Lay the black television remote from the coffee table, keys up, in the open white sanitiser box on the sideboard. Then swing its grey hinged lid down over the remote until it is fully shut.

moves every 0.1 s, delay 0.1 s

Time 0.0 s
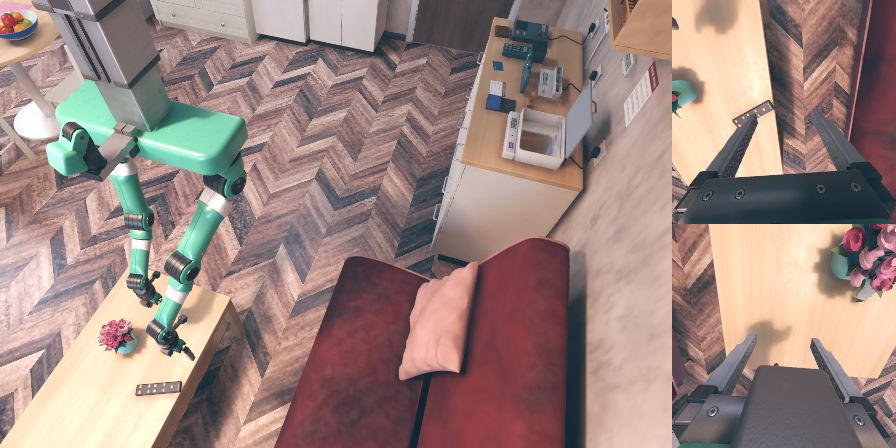C555 R322914426500600500406500533080e328810469 L365888369500600500595500467080e389782403

hold
B500500497
B500501489
B499501478
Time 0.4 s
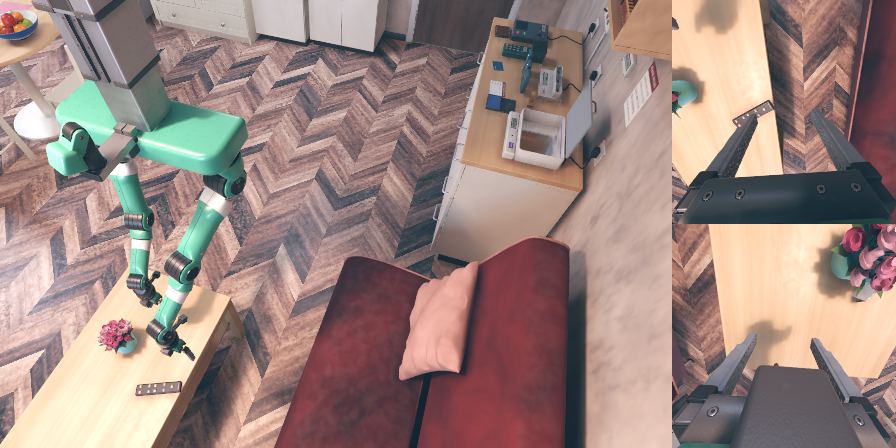C555 R322914426500600500406500533080e328810469 L365888369500600500594500467080e389782403

B499502467
B499502456
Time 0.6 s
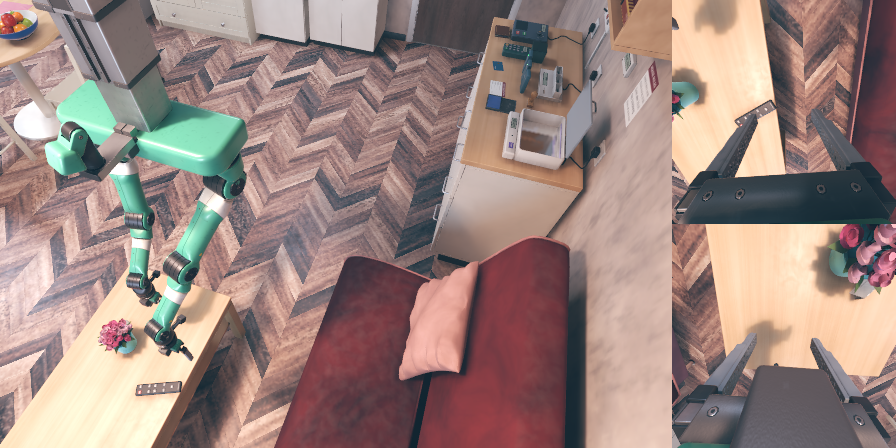C555 R321914427500600500406500535080e328810470 L362888369500600500594500465080e387782403

B499503446
B499503437
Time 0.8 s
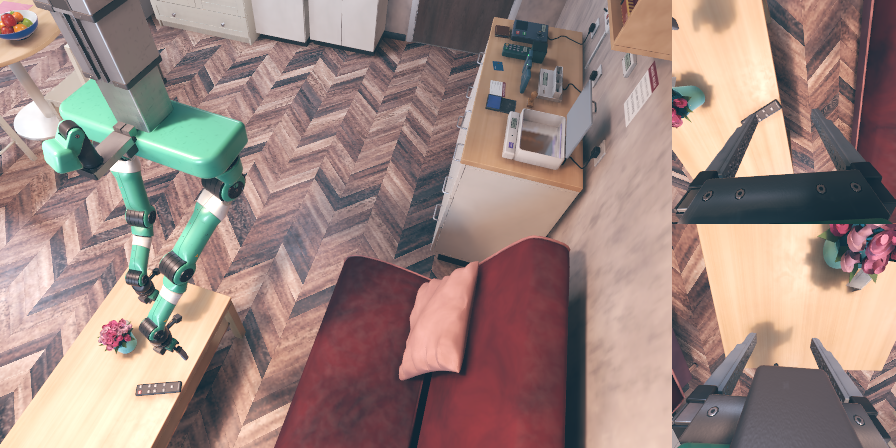C555 R320914431500600500409500541080e329810473 L357888371500600500591500459080e384782402

B499503429
B498504423
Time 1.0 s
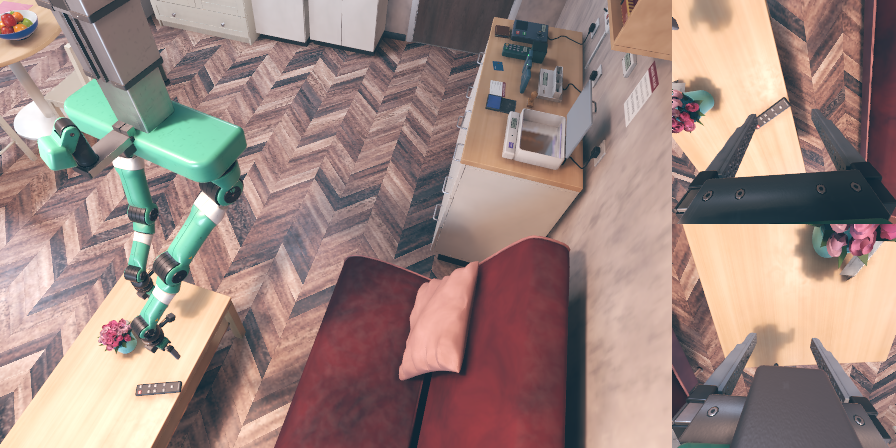C555 R317914436500600500413500548080e330810477 L349888373500600500588500452080e379782402

B498504419
B498504416
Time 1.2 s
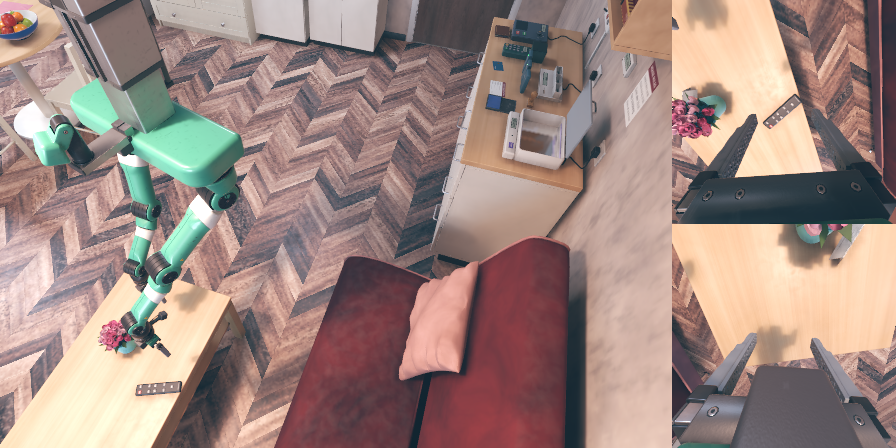C555 R315914442500600500418500558080e332810482 L340888376500600500582500443080e372782402

B498504415
B498504415
